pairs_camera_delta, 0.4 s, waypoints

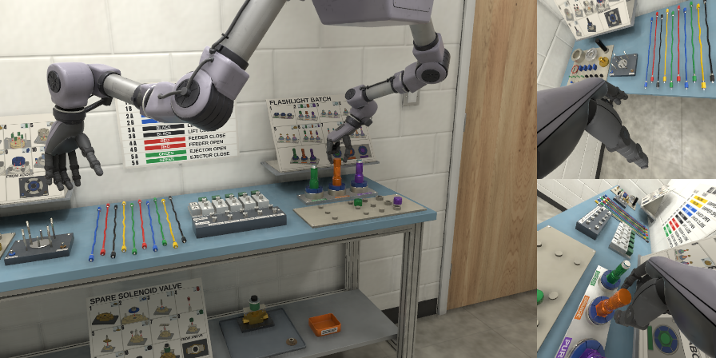R 264 -74 1649, 4 96 29, -99 6 -8, 22, tips 15 21 124, 23 73 126, 5 44 74, -11 40 66, -27 38 59. L -422 -4 1002, 35 93 7, 76 -24 -60, 96, tips 15 12 123, 26 -105 124, 5 -106 125, -16 -106 122, -40 -102 103. Base. Camera 1402, -3 -96 -28

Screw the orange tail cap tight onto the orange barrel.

R: position x=-5 y=-1 z=-3 rotation rx=-2.1 ry=-48.1 rz=-13.9 grip=-1 thumb thumb_x=+0 thumb_y=+0 thumb_z=+1 index index_x=+0 index_y=+0 index_z=+0 middle middle_x=+0 middle_y=+0 middle_z=+0 ring ring_x=+0 ring_y=+0 ring_z=-1 little little_x=+0 little_y=+0 little_z=-1 | L: position x=+0 y=+0 z=+0 | base forward=+0 left=+0 turn_left=+0.0
